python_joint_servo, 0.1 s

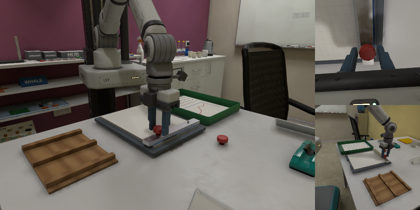R joints 3 55 76 0 48 70, 712 -36 62, 0 0 -100, 96 29 0, 41. Torso joints 486. Base. Camera 1188 -300 318, -83 45 -32, 47 88 1
arm.servo_j([0.056, 0.965, 1.331, 0.000, 0.843, 1.221])
arm.gripper.move(0.041)
torso.move(0.486)
base.move(0.000, 0.000, 0.000)

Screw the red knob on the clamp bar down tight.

arm.servo_j([0.056, 0.966, 1.330, 0.001, 0.844, 0.697])
